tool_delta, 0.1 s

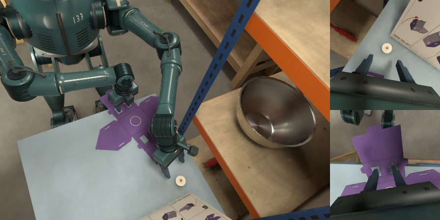R -41 812 487, 0 100 1, 73 -1 69, 38. L 157 754 225, 32 90 -29, -67 0 -74, 66. Base. Camera 824, 14 85 51, 99 -16 0

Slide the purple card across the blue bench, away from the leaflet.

R500500500 L513500517495504508500 B500500500
